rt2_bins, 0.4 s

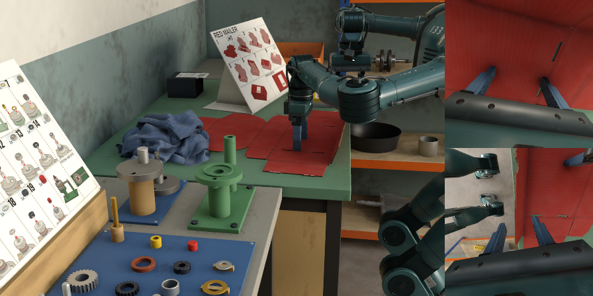R 334 -20 110, 0 0 -100, 98 20 0, 50. L 455 135 15, 0 0 -100, 7 100 0, 87. Base. Camera 309 1572 523, 23 -91 -34, -97 -24 -3

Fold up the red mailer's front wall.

0 135 126 91 128 128 86 139 128 128 128 128 128 128 52 128 128 128
